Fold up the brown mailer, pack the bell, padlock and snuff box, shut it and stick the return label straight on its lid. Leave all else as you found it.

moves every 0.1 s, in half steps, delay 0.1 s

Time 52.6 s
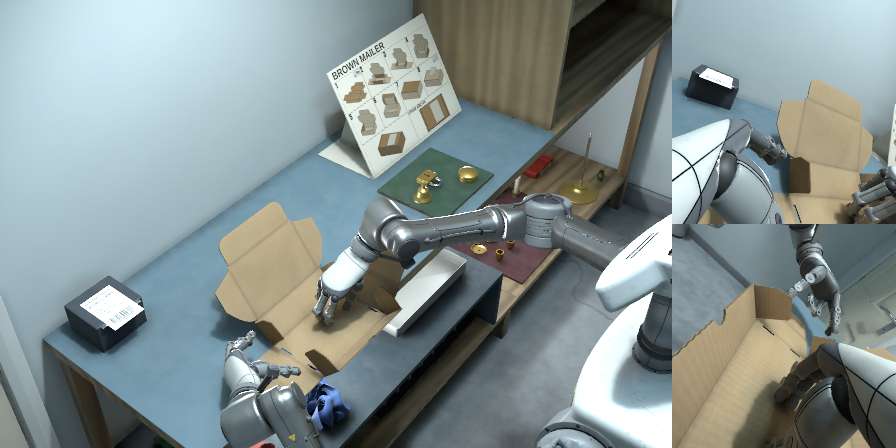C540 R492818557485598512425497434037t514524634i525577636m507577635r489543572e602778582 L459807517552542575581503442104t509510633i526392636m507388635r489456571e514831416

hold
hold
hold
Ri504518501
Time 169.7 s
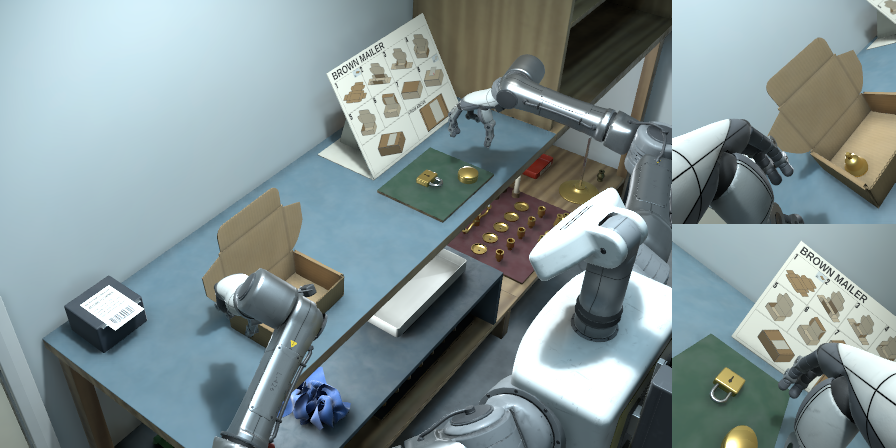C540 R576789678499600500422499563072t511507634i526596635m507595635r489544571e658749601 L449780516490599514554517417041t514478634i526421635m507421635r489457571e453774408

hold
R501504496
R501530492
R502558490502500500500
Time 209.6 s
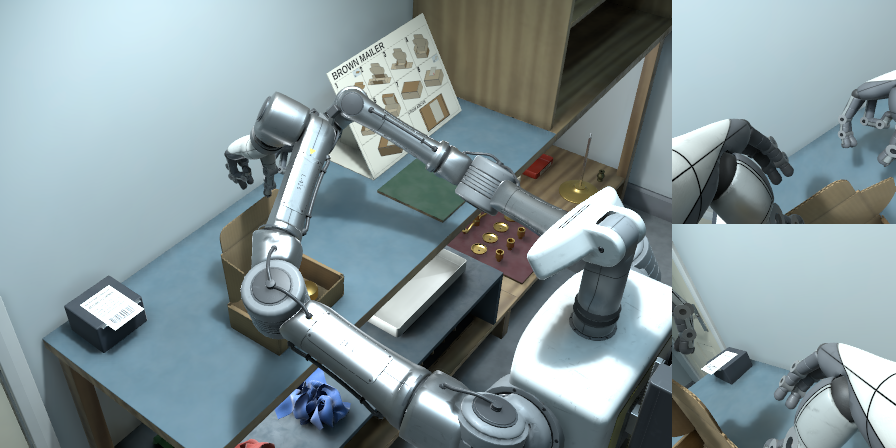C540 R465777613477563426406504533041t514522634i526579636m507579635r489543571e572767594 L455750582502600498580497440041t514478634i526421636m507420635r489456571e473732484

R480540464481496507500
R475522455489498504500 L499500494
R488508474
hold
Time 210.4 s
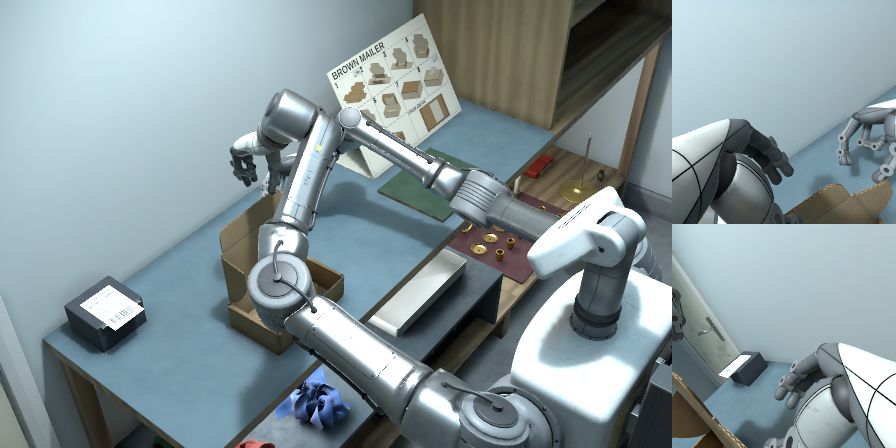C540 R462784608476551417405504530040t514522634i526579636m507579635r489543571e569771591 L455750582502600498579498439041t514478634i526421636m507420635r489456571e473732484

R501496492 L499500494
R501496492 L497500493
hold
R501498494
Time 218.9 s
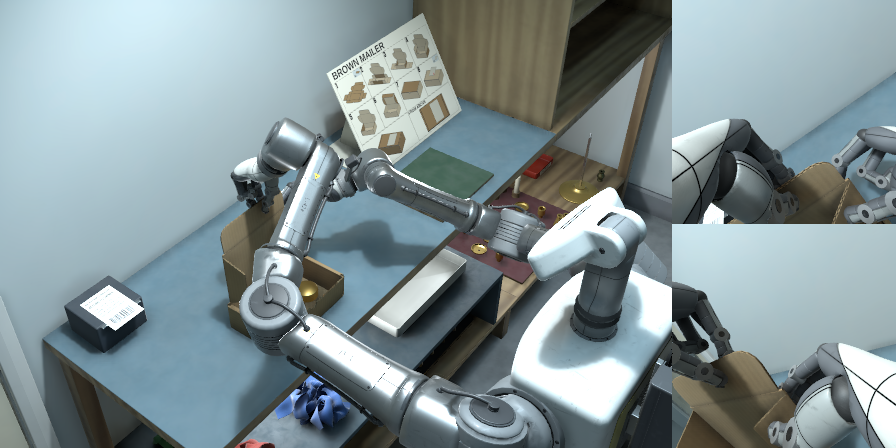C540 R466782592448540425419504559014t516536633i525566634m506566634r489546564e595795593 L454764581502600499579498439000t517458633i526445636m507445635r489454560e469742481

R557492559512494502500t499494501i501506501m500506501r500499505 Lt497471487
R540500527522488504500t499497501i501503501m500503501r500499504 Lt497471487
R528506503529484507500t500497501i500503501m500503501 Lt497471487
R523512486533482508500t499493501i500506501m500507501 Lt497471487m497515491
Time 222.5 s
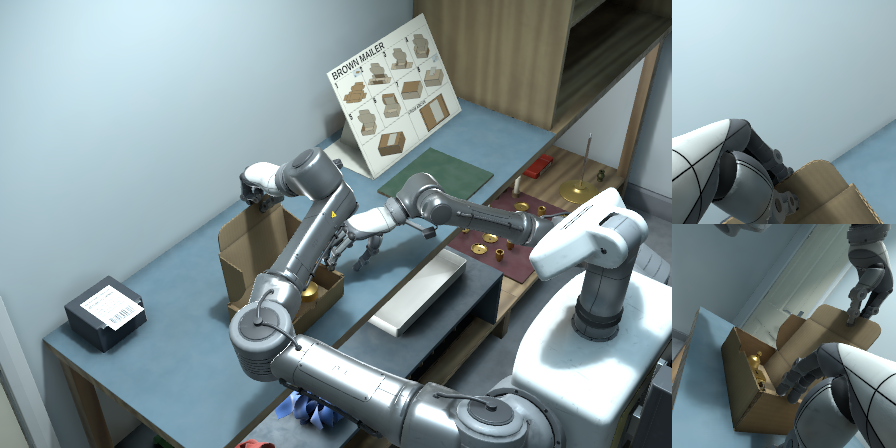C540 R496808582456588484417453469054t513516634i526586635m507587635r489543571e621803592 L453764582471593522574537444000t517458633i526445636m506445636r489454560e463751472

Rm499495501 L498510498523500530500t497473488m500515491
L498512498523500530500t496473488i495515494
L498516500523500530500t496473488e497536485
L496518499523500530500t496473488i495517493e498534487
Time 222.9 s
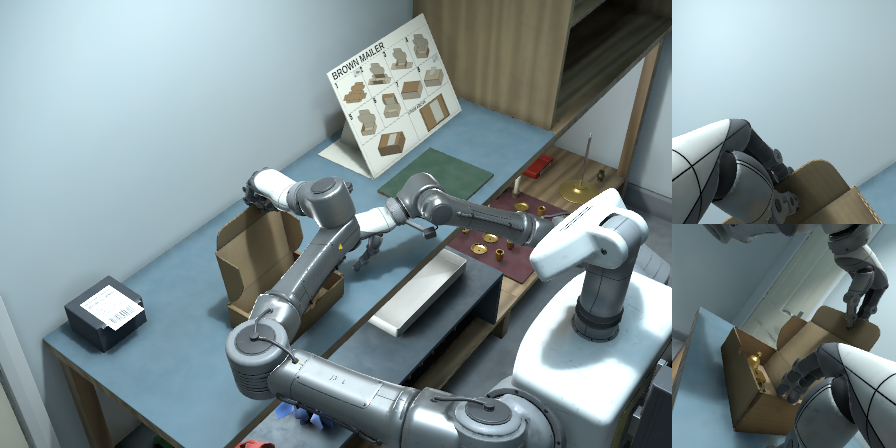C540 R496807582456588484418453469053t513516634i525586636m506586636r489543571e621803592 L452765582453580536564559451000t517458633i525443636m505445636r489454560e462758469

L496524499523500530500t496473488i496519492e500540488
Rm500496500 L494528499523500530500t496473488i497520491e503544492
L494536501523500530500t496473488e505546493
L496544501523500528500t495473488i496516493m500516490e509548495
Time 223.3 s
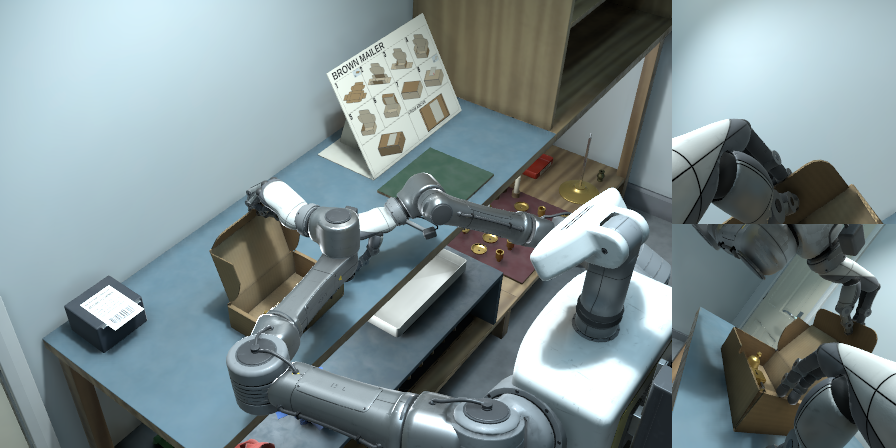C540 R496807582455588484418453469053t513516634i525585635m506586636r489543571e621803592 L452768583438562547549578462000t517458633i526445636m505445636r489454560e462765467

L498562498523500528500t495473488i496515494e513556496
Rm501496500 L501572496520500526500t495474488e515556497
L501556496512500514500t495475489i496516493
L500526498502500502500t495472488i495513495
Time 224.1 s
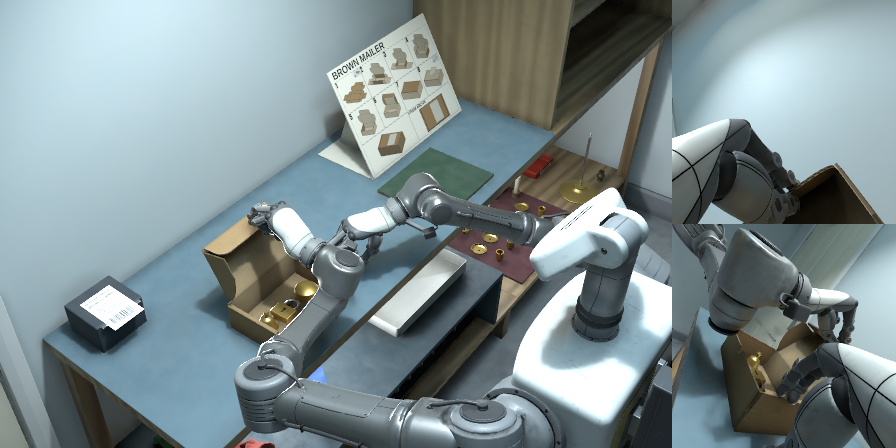C540 R496807582455588484418453469053t513516634i526585635m507586635r489543571e621803592 L452775583431549553539587470000t517460634i527446636m506445635r489454560e463771466

L505472493482500477500t498492498i500502500m500503499e493466505
L505474493483500479500t500499500i501498501m500498501e493466503
L507476493483500479500t500500499i500498501m499497501e497472506
L507474493483500479500t500498499i500499500m500499500e499472508
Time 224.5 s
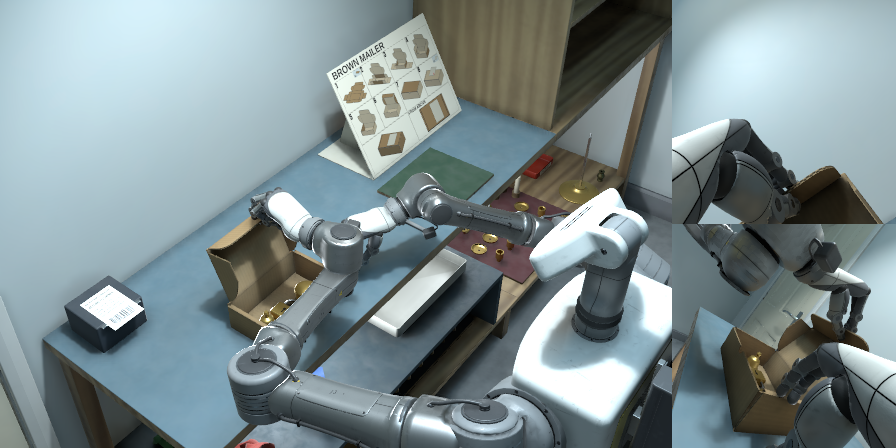C540 R496807582456588484418453469053t513516634i526585635m507586635r489543571e621803592 L453770581440565546552576460000t517461635i527445636m506444636r489454560e462765467

L510460492482500477500t500499500e498456512
L512448492479498472500t500501500i500498501m500498500
Ri500497500 L504444499477498470500t499505500i500493501m499493500r500501502
L493452507475500469500t500502499i499497500m500497500r500502504
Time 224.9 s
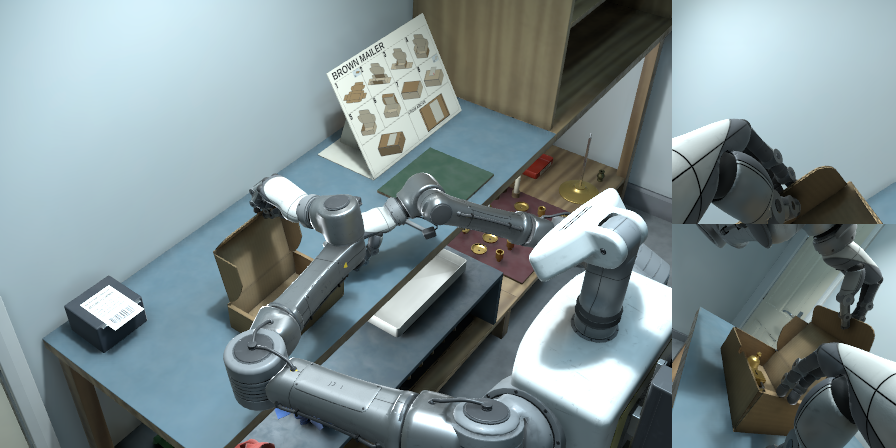C540 R496807582455588484418453469053t513516634i526585635m507586635r489543571e621803592 L456763580454581536565559451004t516463634i527443637m506442636r489454560e462755470

L479462517475500469500t499504499i499495499m500495499r500502505
L468472523475500467500t500501499i500496499m501498499r500501505
L463488526477500468500t499504500i500493499m501495500r500501505
L465504526477500470500t499506501i500492500m501493501r500500505
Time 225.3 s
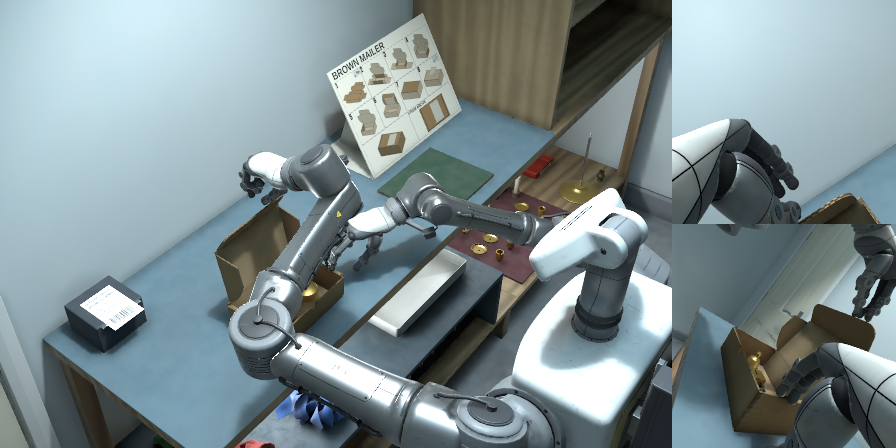C540 R496807582456588484418453469053t513516634i526585636m507586635r489543571e621803592 L452756584474595519575532442014t516467633i526437636m506437635r489456566e466744477

L465522524477500470500t499508501i500490500m500490501
Rm500495500 L468532521479500472500t498510500i500490500m500489500r500500502
L480524511489500484500t498510500i500489500m500489500
Rm500495499 L492510501t498510500i500490500m500490500
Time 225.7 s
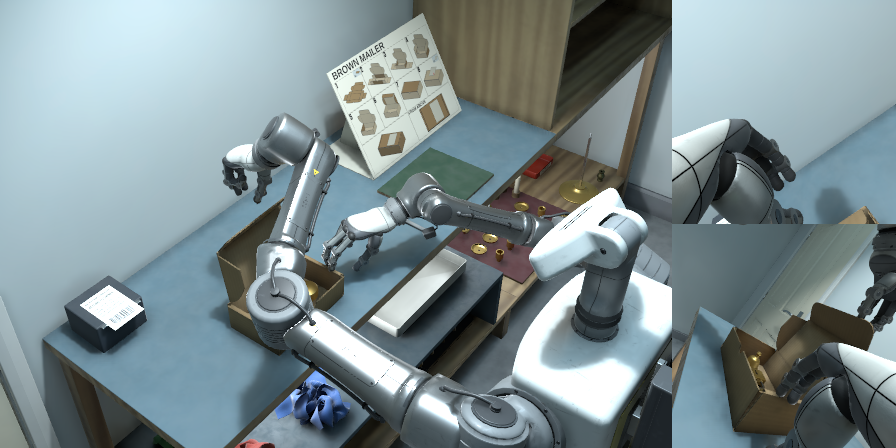C540 R496807582456588484418453469053t513516634i526585636m507586635r489543571e621803592 L446761588496600503579505439035t514476634i526425635m507425636r489456571e473740486

Lt499505500i500494500r500500501
hold
L500500498500500500500t500499500
Rm500495500 Lt500498500
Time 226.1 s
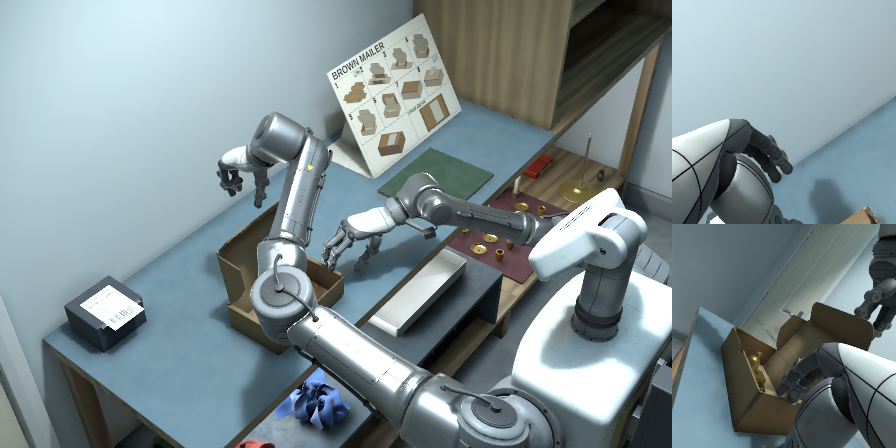C540 R496808582456588484417453469053t513516634i526585635m507586635r489543571e621803592 L446762588496600503579506439050t513483634i526417635m507417636r489456571e473740485

Ri499497499 L505502495498500498500
L515508486495500493500t500499500e500498500
Re497494504 L526512476493500493500e493502491
L538510468497498495500e485512483
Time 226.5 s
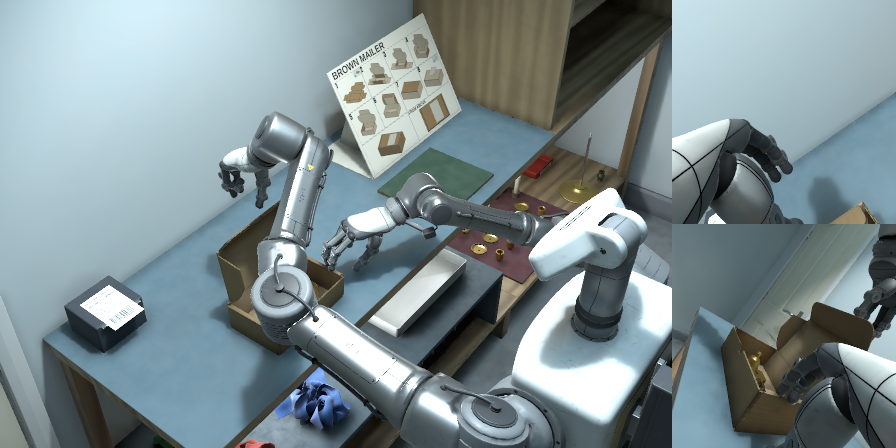C540 R496808582456588484418453469053t513516634i526585635m507586635r489543571e621802593 L448763587499600501579502439048t513481634i526417635m507417636r489456572e472741484

L545508463e478518474
Ri500497500m500495501 L548512460
L545516461
L545524463
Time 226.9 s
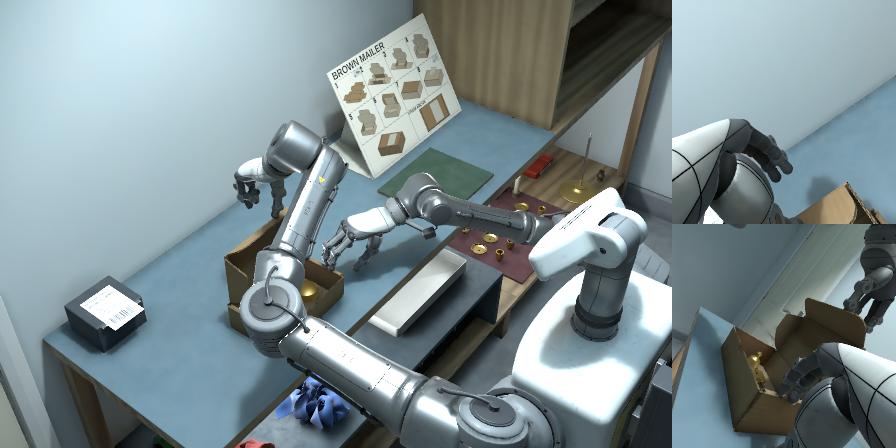C540 R496808582456588484418453469053t513516634i526585635m507586635r489543571e621802593 L458765579499600501580501439047t513481634i526417635m507417636r489456572e467745478

Ri499497501 L545526465t500501500
L543530465
L540534466t500502500
Rm500494500 L536540470
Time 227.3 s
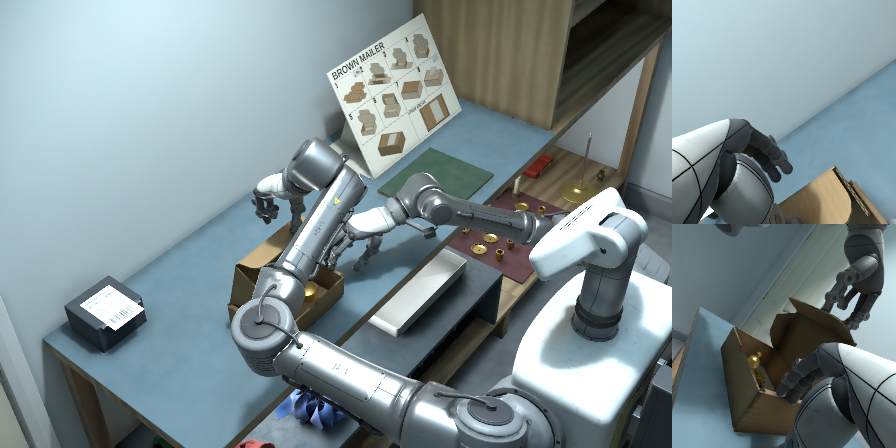C540 R496807582456588484418453469053t513516634i525585636m507586635r489543571e621802593 L467771572499600501580501440047t514480634i526417635m507417636r489456572e465751474

L526534476
Ri500497499 L512518488
hold
hold
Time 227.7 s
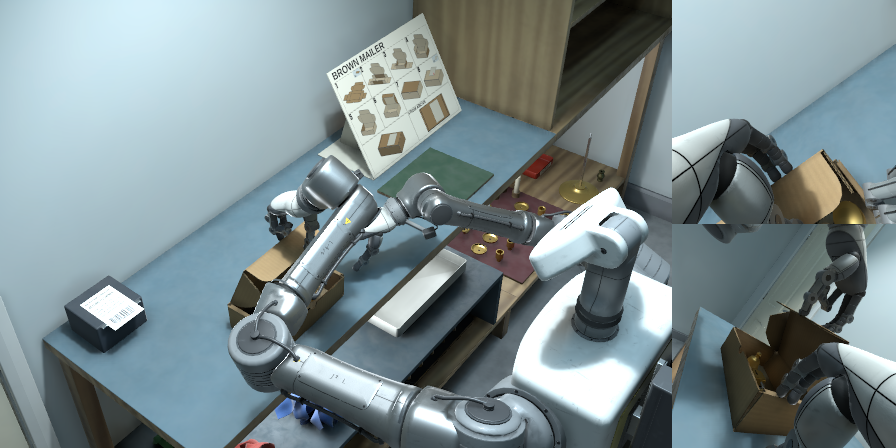C540 R496807582455588484418453469053t513516634i525585636m507586635r489543571e621802593 L471776569500600501580501439050t513482634i526417635m507417636r489456572e464755473

hold
L503512494m500501499
L505526493
L505534493t500499500
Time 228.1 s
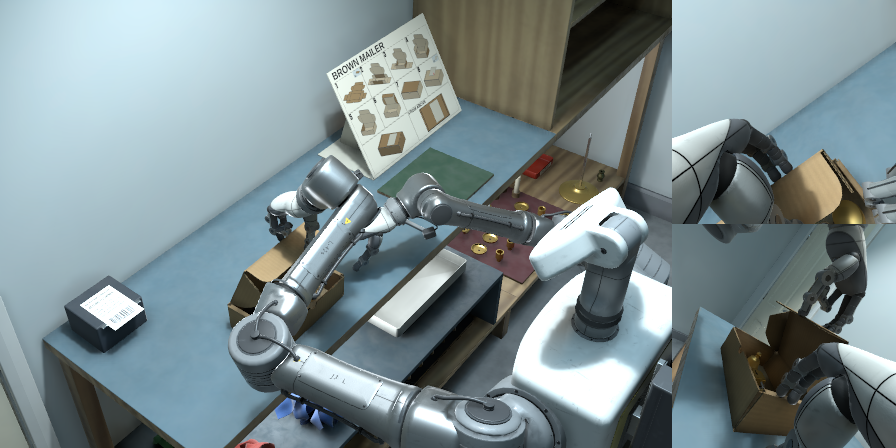C540 R496807582455588484418453469053t513516634i526585635m507586635r489543571e621802593 L472778569500600500580500440050t513483634i526417635m507417635r489456572e464756472

R500508498 L503534494e497516491
R502496500 L505534493505502507500
R507480507 L505534493510500514500t501493499i499503500m500502500r500500499
R522462526 L508536491513500517500t501490499i499504500r500500497
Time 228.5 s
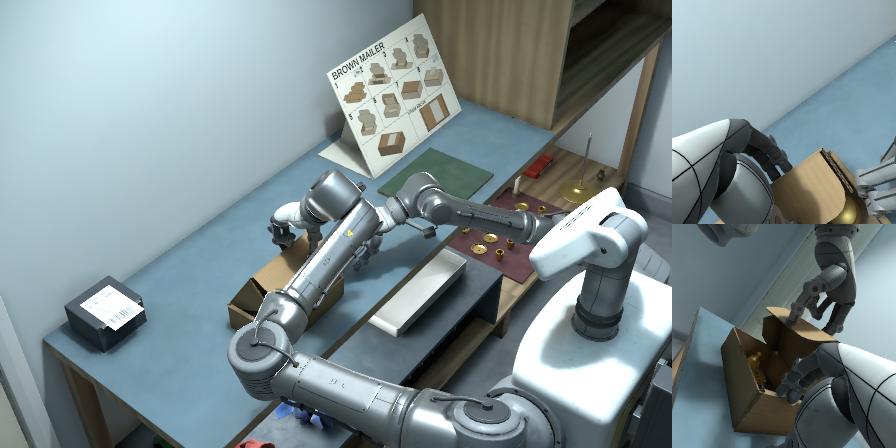C540 R496807583457589484417454469051t513516634i525584635m507582636r489543571e621800594 L473784568496600502579504439052t513485634i526417635m507417635r489456572e463760470

R534454540i500501500m500503500 L510534490515500519500t501491499
R525468529i500502500m500505500 L512534490515500519500t500492499m500502500r500500497
R510486510 L510538490513500517500t500493499r500500497
L508540491512502514500t500495499m500501500r500500497
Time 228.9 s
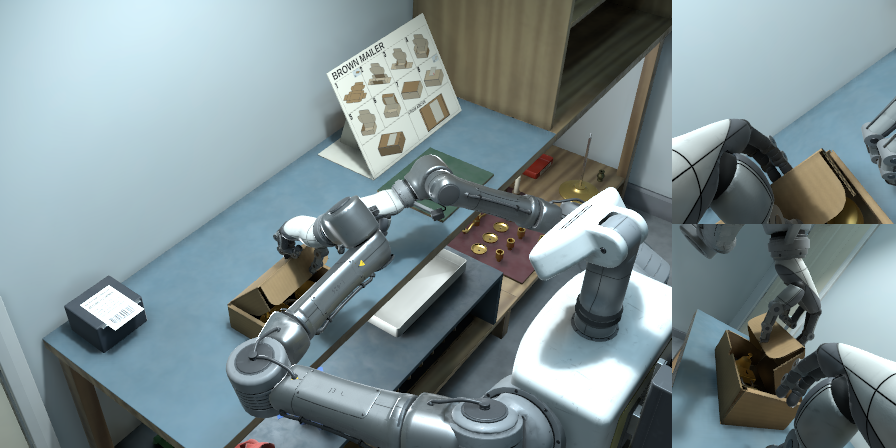C540 R502800589457589484417454469052t513516634i525584635m507584636r489543571e625795597 L474790567483598513578521441047t513482634i525419635m507418634r489456568e463767467

L505540493510502514500t500496500i501500500m500500501r500499497
L507538493510500514500t499497500m500499501
L508536491510500512500t500497500i501499500r500499500
L505524493507500507500t500496500i500499500r500500502e499514492
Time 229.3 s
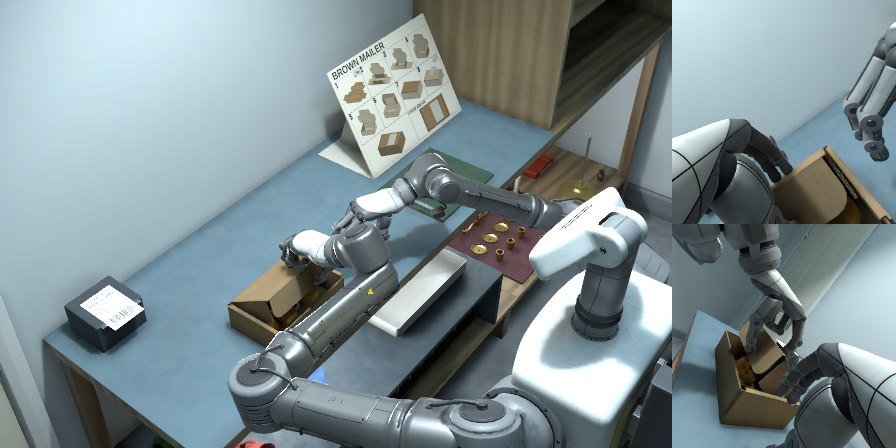C540 R501800589457589484417454469052t513516634i525585635m507585636r489543571e625795597 L475797566473594521575534443051t513485634i526418635m507417635r489455565e463773464

L501514496t500494500m500501500
L498504500500500500500t500491499i500502500m500504499r500500501
Lt500490499r500500498
Lt500490499
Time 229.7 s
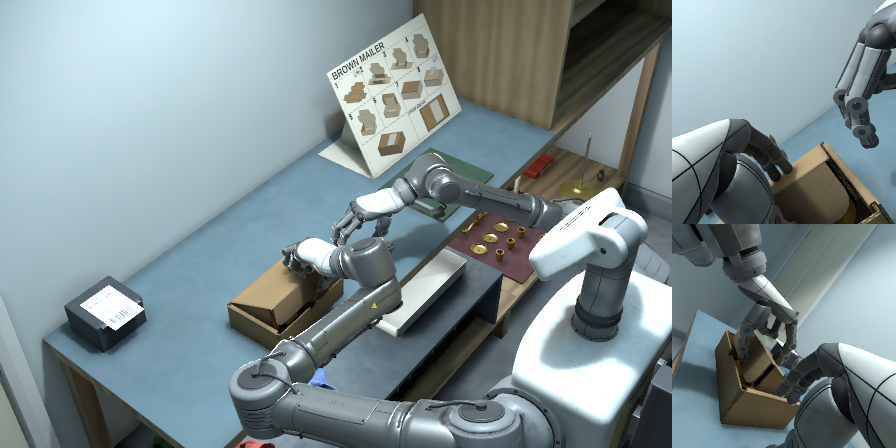C540 R501800589457589484417454469052t513516634i525585635m507585636r489543571e625795597 L476799565470593523574538444052t513485634i526418635m507416635r489455566e463773464

Lt500491499
R500500500 Lt500491499r500499499
Lt500491499r500499499
R500500500 Lt500492499r500499498
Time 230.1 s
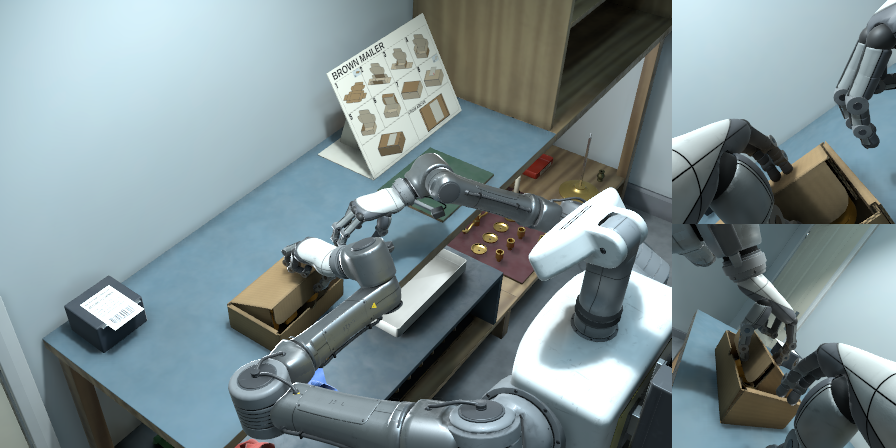C540 R501800589457589484417454469052t513516634i525585635m507585636r489543571e625795597 L476799565470593523573538444051t513484634i526418635m507416635r489454563e463773464

Lt500492499
Lt500493499m500503499
Lt500493500
L498502498495500493500t500493500m500504500r500500501
L497502493487500483500t500493500m500504500
L502502490485500481500t500497500i500501500m500502500
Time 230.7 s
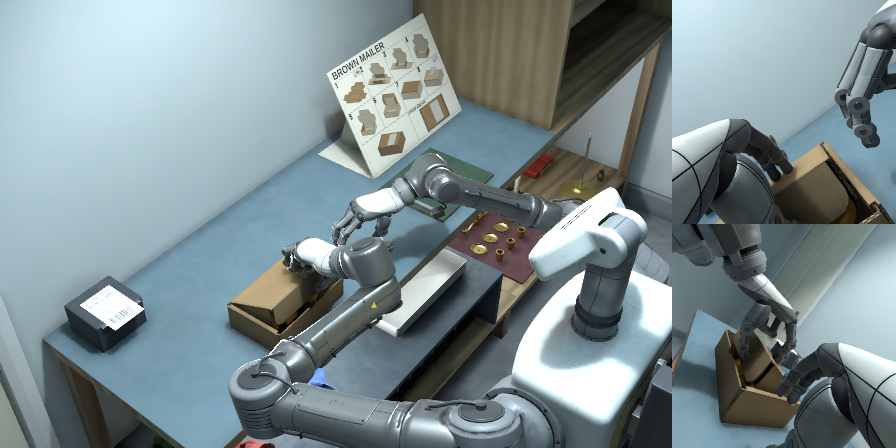C540 R501800589457589484417454469052t513516634i525585635m507585636r489543571e625795597 L476799565473594521575534443050t513483635i526418635m507416635r489454563e463773464

L506502489488500486500t500501500i500499500m499500500r500500499
L510502488492500488500i499500500
L511502486493500491500i500501500
L515506484493500493500t500500499i500501500m500502500
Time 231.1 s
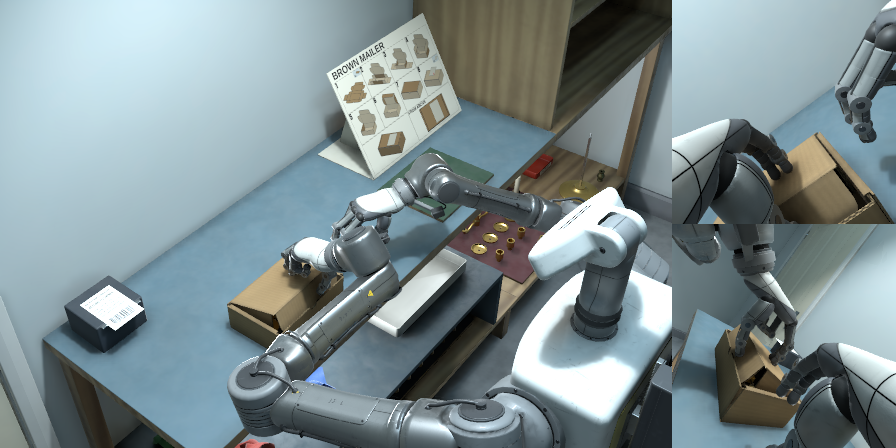C540 R501800589457589484417454469052t513516634i525585635m507585636r489543571e625795597 L477800563482597514577522441054t513485635i526416636m506413635r489454562e463772464

L521510483493500491500t500501500i500499500m500501500
L523516482495500493500t499505500i500495500m500497499
L524526480497500495500t499507500i500490500m501493499r500501504
L519528483i500491499m501492499r500501506
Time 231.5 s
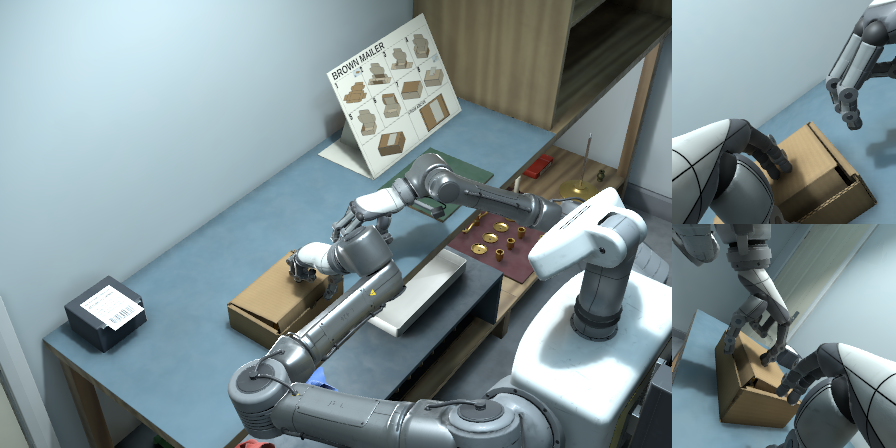C540 R501800589457589484417454469052t513516634i525585635m507585636r489543571e625795597 L482802560487599510578517440060t512487634i526412636m506410635r489454562e463775464

L510524490i499494500m501494500r500501506
L503514496i499497500r500501505e502504500
Li499499500m500499501e500496502
Lm500500501r500501502
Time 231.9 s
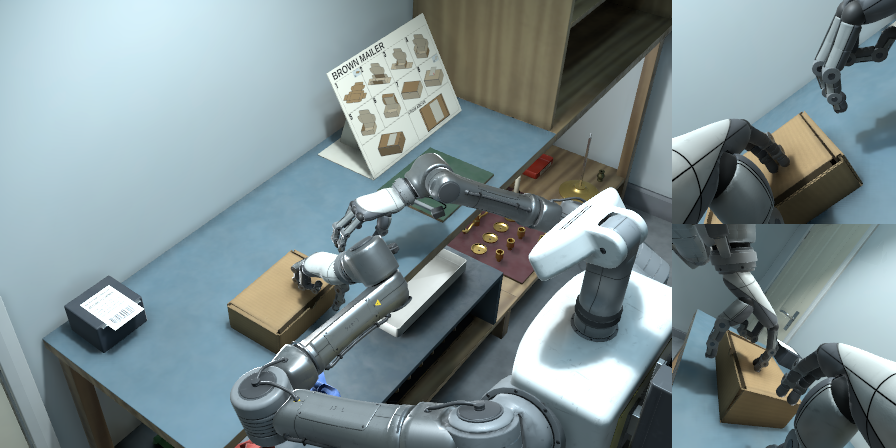C540 R502800589457589484417454469052t513516634i525585635m507585636r489543571e625795597 L484806558487599510578517440072t512492634i526405635m507402634r489456570e464776463

Li500501500m500501501
Lm500501501
Lm500501501
Lm500502502
L498500498
L498490498m500502502
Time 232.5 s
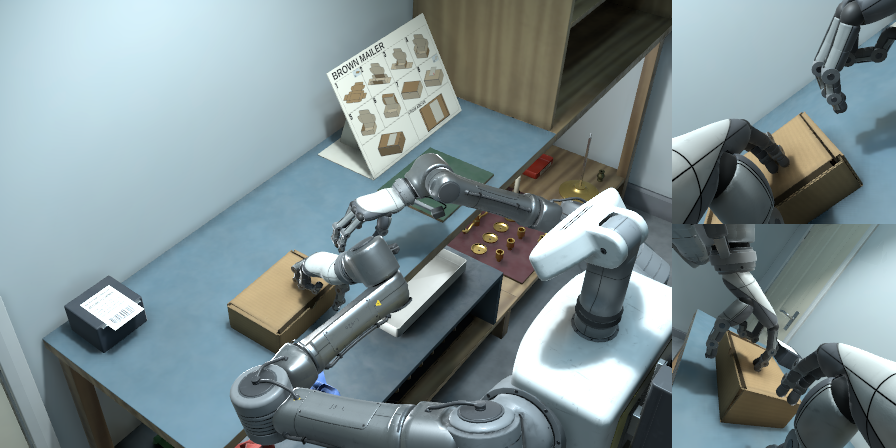C540 R501800589457589484417454469052t513516634i525585635m507585636r489543571e625795597 L484806559487599510578517440071t512492634i525406635m507404635r489457571e464776463

L498476498i500501500m500502501
L500458498m500502500
L503460496m500501499
L500476498
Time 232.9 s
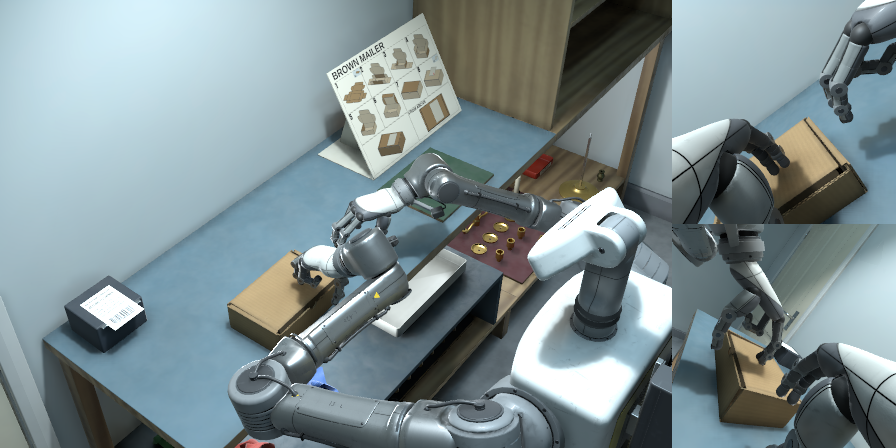C540 R501800589457589484417454469052t513516634i525585635m507585636r489543571e625795597 L484800559488599510578516440069t512492634i525406635m507406636r489457571e463773465

hold
L498498498
hold
R490494498503494496500t500501500i500499501m500499500 L489482484
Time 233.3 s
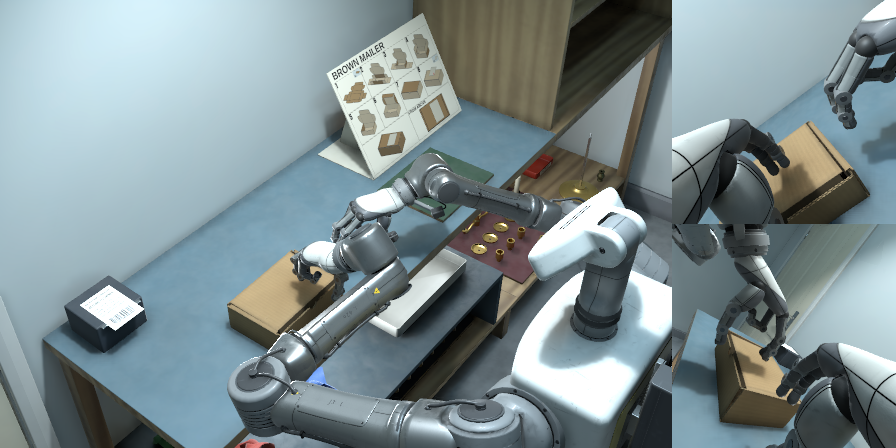C540 R501800589457589484417454469052t513516634i525585635m507585636r489543571e625795597 L483799559488599509578515440069t512492634i525406635m507406635r489457571e463773465

R476484500508484487500 L466456464
R464476498514478480500i501500500 L440448451503500505500i500501500e466470441
R460472497516476478500t500506499i500498499m500497499r500500499 L418464449508500512500t500495500i500503500m500503500e464478425
R462472497516474478500t500502500i500498500m500498500r499500500 L407482453513500517500t500499500i500502500m500501500e468492415
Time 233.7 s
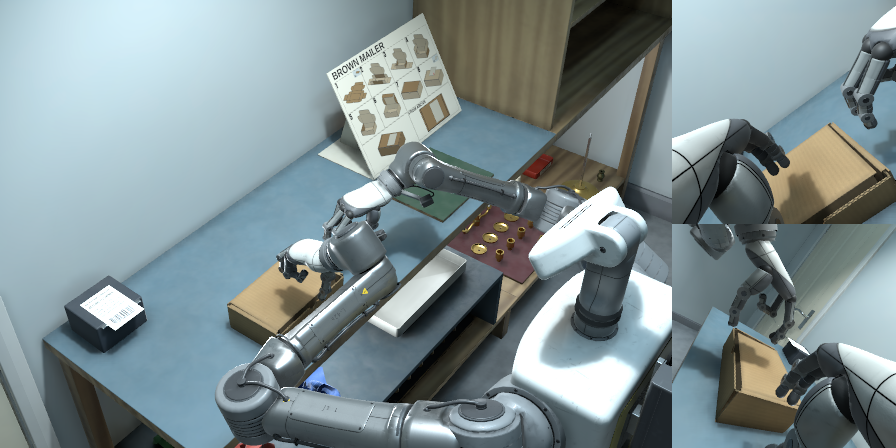C540 R495797590470594486417467454049t513518634i526584635m507584635r489543571e612786601 L472791551484598512578520440068t512491634i525408635m507407635r489457571e457768454

R462474499516474478500i500499500m500499500r499500500 L404496459515502517500t500497500i500503500m500503500e473504408
R462474499516476478500t500508499i500495499m500496499r500500499 L401500460513502517500t500493499i500505500m500504499r500500499e481506413
R462472499514476478500t500501500i500498500m500499500r501500500 L399500460513500519500t500499500i500501500m500501500r500500501e485508412
R462472499514474478500t500503500i500496500m500496500 L399502460515500519500t500498500i500503500m500503500r500500501e490508417
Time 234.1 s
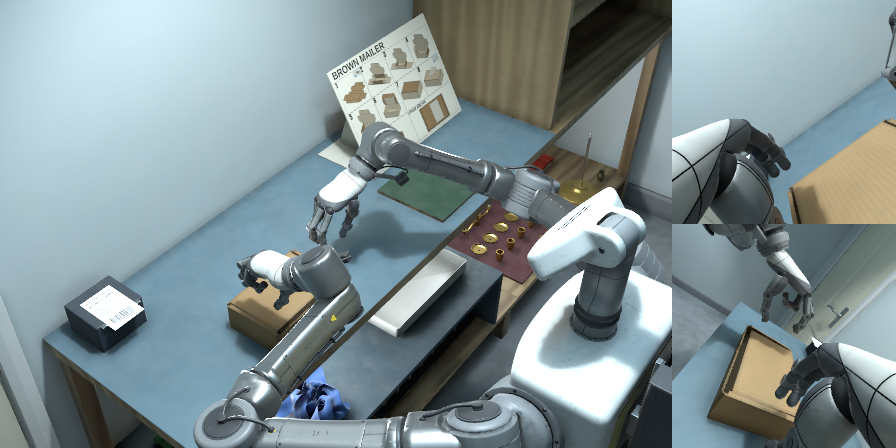C540 R488792591487599492424485437040t514524634i526579635m507580635r489543571e594774602 L451790543472594522574535442058t513485634i525412635m507411635r489457571e452768435

R462474497516474478500t500503500i500499500m500499500 L401502460515502517500t500497500r500500501
R472480497513480482500t501513498i499495499m500494499r500500498 L401500460515502517500t501488499i500506500m500506499r500499498
R488488498t500501500i500499500m500498500r499500500 L399500460515500519500t500499500i500502500m500502500r500500499
Rt500503500i500498500m500498500 L401502462515500519500t500499500i500504500m500504500e505512436
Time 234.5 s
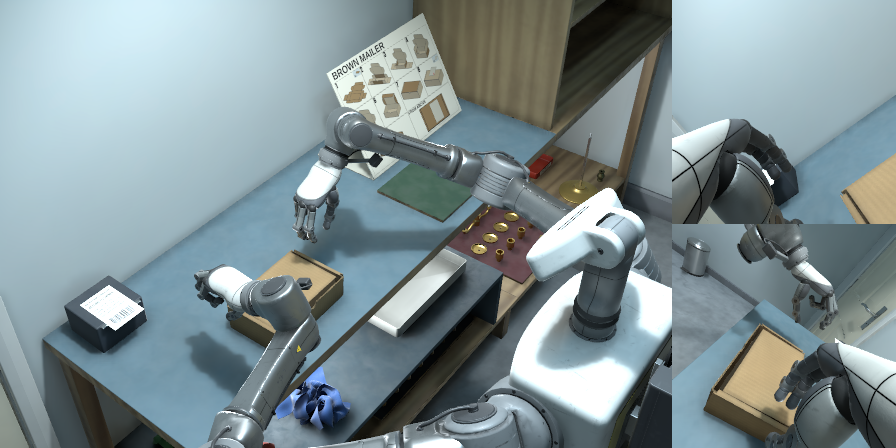C540 R482789591500600499433499426029t515531633i525576635m507576634r489543570e579764599 L429790536461587531568550446048t514479634i525416635m507415635r489456570e452770419

Rt499494501i501501501m500501501 L403500465515502519500t500497500e506510442
R502498500r500500501 L402504467515502519500t501486498i500507499m500506499r500499497e510522455
L400512468517500519500t500499500i500502500m500502500r500500501e514538466
R500498498 L407530484519500520500t500500501i500504500m500504500e519558487
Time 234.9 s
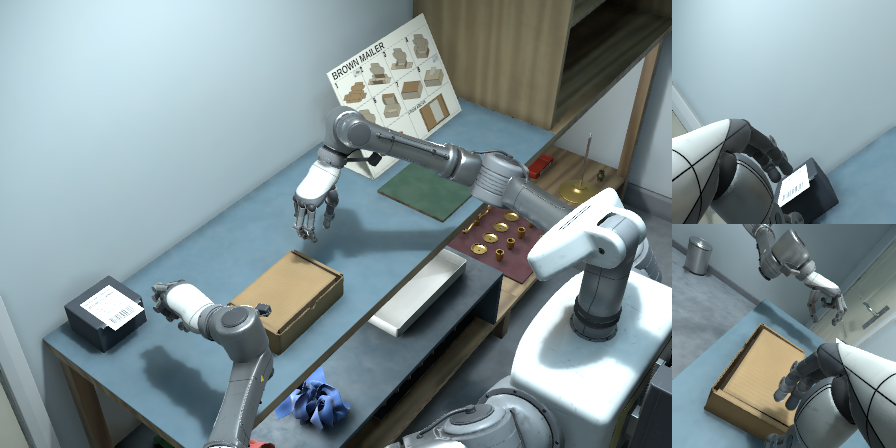C540 R482789591500600499432499426036t514525634i526577636m507577635r489543571e579764599 L407791529450577540560563451037t515473633i525421635m507419635r489456569e454774408

L424556507519500522500m500504501e525584519
L452558518515500517500t500494500m500502500r500500499e527584531
L481534513t500499500i500500501r499500500e518552523
L499508504i500500501m500501500r499500500e506518511
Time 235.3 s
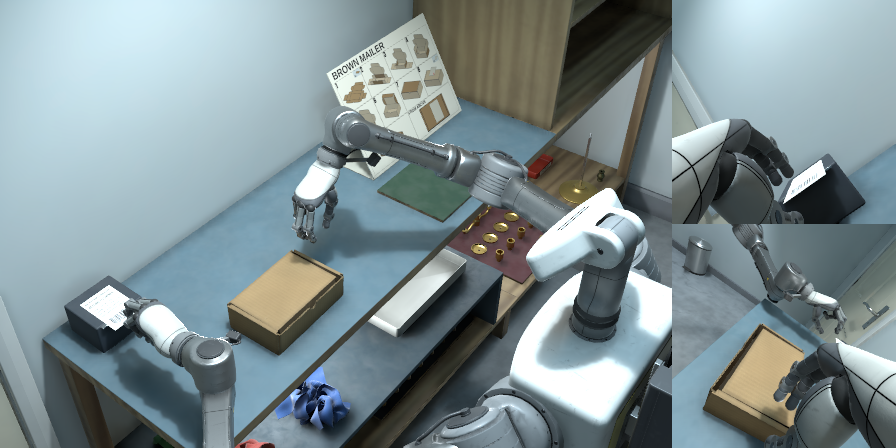C540 R482789591500600499432499426036t514525634i526577636m507577635r489543571e579764599 L395801531443568546553574457035t515473634i525423635m507422635r489457571e458786410

L504496501502500502500r500500501
Li500501499
hold
hold
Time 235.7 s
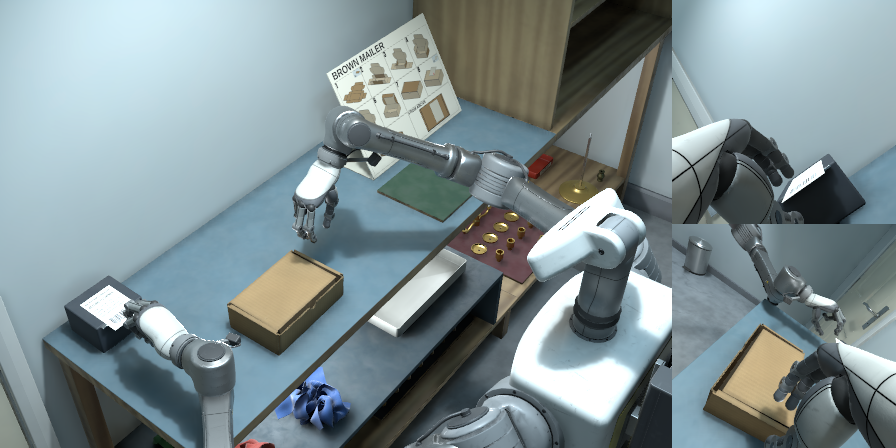C540 R482789591500600499432499426036t514525634i526577636m507577635r489543571e579764599 L396800531442567547552574458036t514475634i525423635m507423635r489457572e458787411

hold
R504498501 L506496503
hold
R504498501
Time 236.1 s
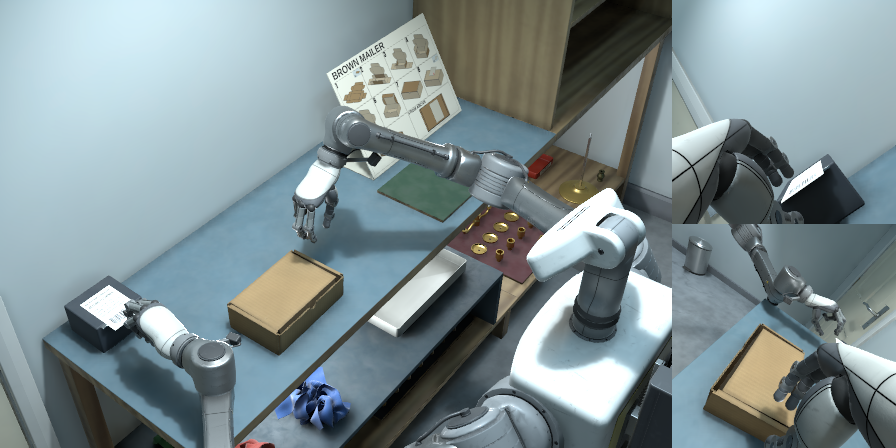C540 R482789591500600499432499426036t514525634i526577636m507577635r489543571e579764599 L396800532442567547552574458036t514475634i525423635m507423635r489457572e458787411

L502498500
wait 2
L483506517504500503500t500498500i500502500m500502500
L462514534505500505500t500496499i500501500r500500499
L450518544503500505500t500499500i500500501m500501500r500500499e506520568
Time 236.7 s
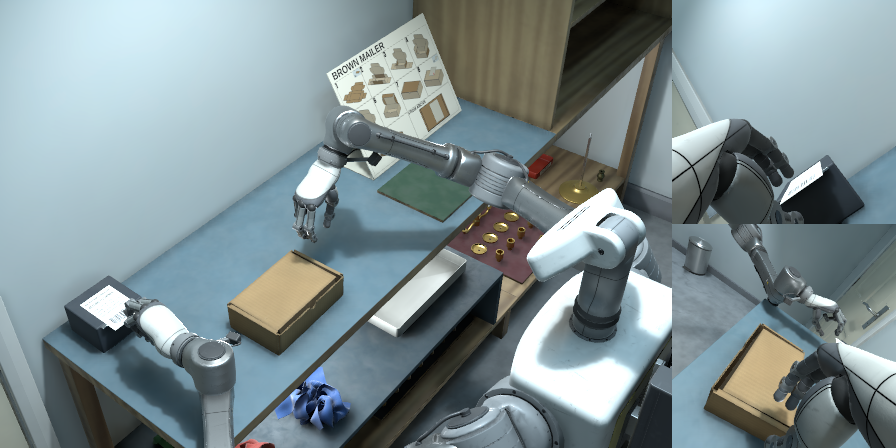C540 R483789591500600499432499426036t514525634i526577636m507577635r489543571e579764599 L393801534442566548551575459034t514475634i525424635m507424635r489457572e459790416

L452512542t501497500i500502500m500503500r500499500
L471504525i500504500m500504500r500500501
Lt500493499i500504499m500504499r500500499
Lt500500501i500501500m500501500r500501500
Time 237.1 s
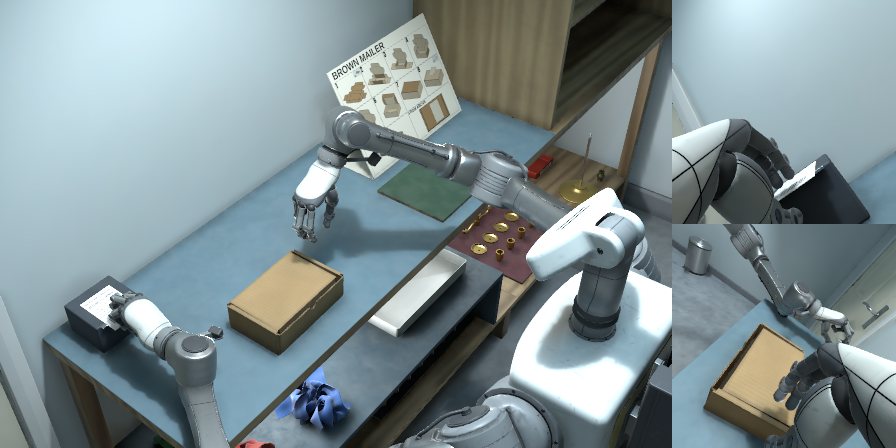C540 R482789591500600499432499426036t514525634i526577636m507577635r489543571e579764599 L385804541441565548550576459028t515471634i525427635m507428635r489456571e459791424

L502496498t500498500i500502500m500502500
L500498500t500498501i500503501m500504501r500500501
Lt501495500i500504500
Lt501495500i500505500m500505500
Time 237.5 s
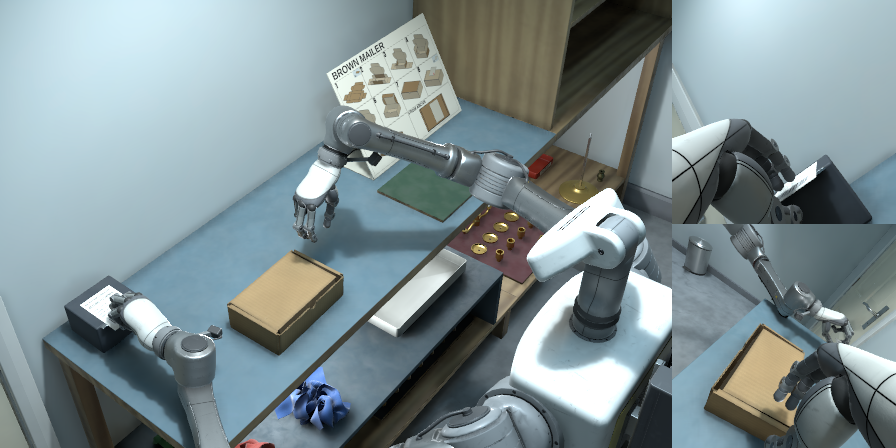C540 R482789591500600499432499426036t514525634i526577636m507577635r489543571e579764599 L385804541441564548550577459022t515468634i525430636m507431635r489457571e459791424

Lt501495500i500506500m500506500
Lt501495500m500506500
Lt501496500i500505500m500505500
Lt501495500i500506500m500500499
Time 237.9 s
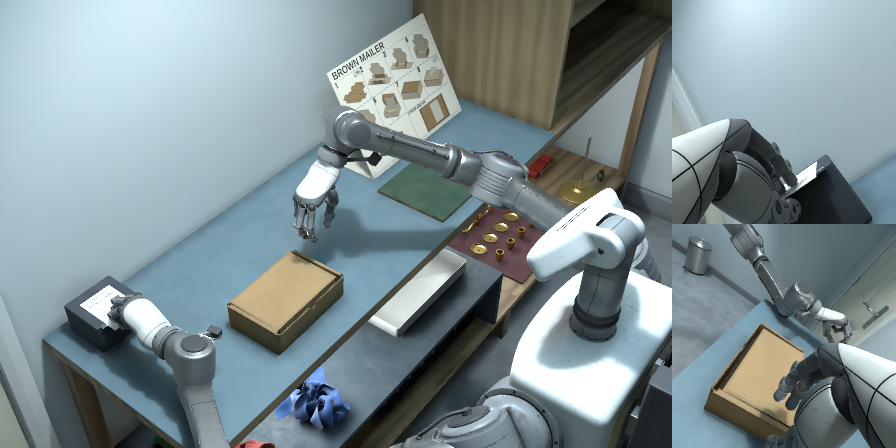C540 R483789591500600499432499426036t514525634i526577636m507577635r489543571e579764599 L385804541441564548550577459010t516462634i525436636m507436636r489457572e459791424

Lt501495500i500506500
Lt500498499i500502499m500504498
Lt501490496i499505497m500507498r500500498
Lt502482493i498509496m499510497r500500497
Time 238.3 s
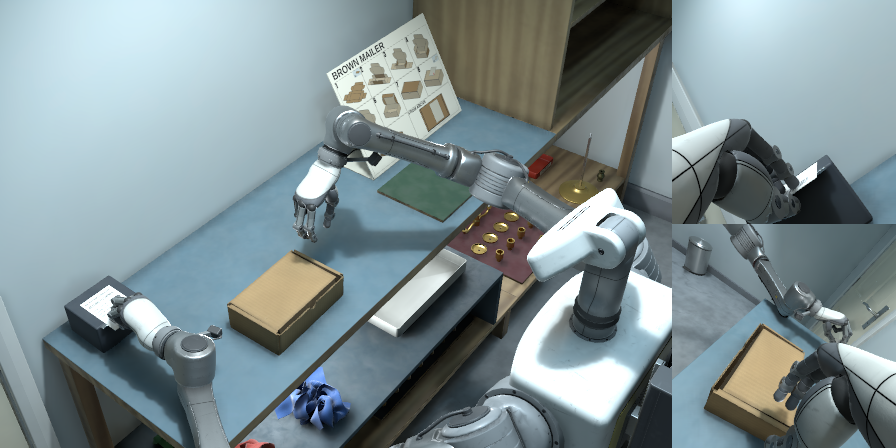C540 R483789591500600499432499426036t514525634i526577636m507577635r489543571e579764599 L385803541441564548550577460006t517460635i526438636m507437635r489457572e459791424

Lt502479492i498510496m499512495r500500497
Lt501482493i498510496r500500497
L502502500t501486494i497511496m499513494r500500497
L504492499t500487495r500500497
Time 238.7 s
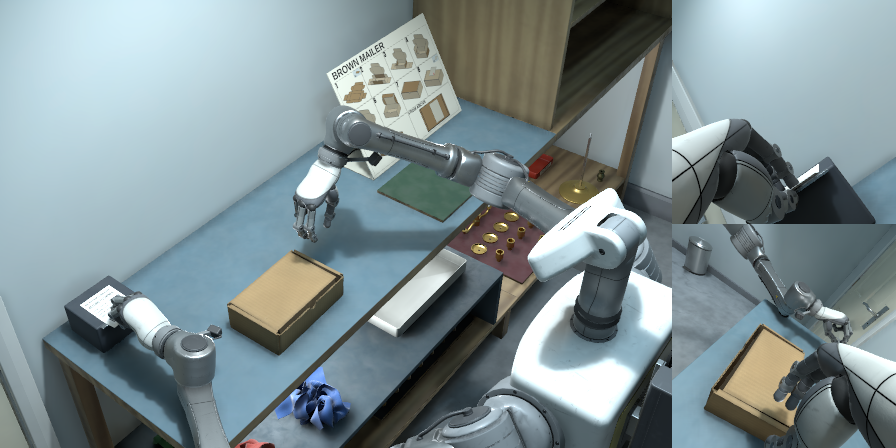C540 R483789591500600499432499426036t514525634i526577636m507577635r489543571e579764599 L385803541440564549549577460000t518454633i526439635m506438636r489457568e459791424

L507474495500500500500t500487495r500500497
L509452493507500509500t500487495r500499497
L511428494517500519500t500486494i499510496r500499497e506510499
L507412495522500526500t500486494m501506497r500499497e507514507
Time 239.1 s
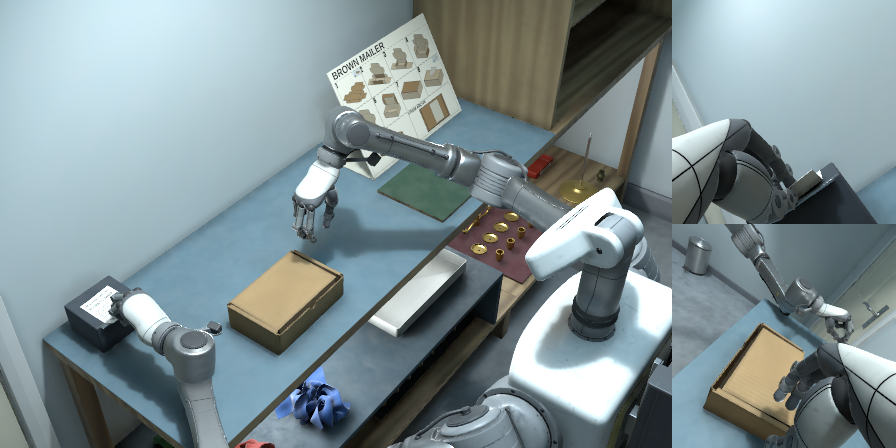C540 R482789591500600499432499426036t514525634i526577636m507577635r489543571e579764599 L386796541438560551546580462000t518454633i524442635m506444634r489456564e459791423

L504410499521500528500t500486494r500499498e506510511
L502440498515500519500t499486494m500506497r500499498
Lt499486494r500498499
Lt499486494
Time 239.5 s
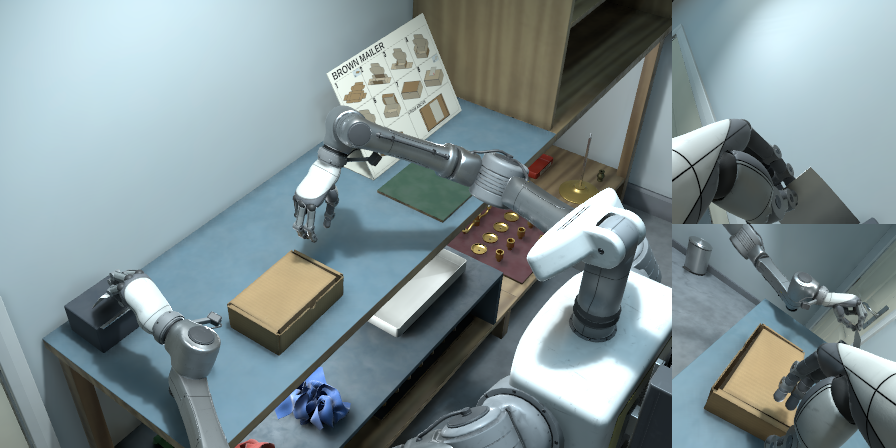C540 R482789591500600499432499426036t514525634i526577636m507577635r489543571e579764599 L386781540430543557534590473000t518454633i525442635m507443634r489455561e460792423

Lt499486494
Lt499486495
L502496500t499486495
L526498504502500502500t498486495
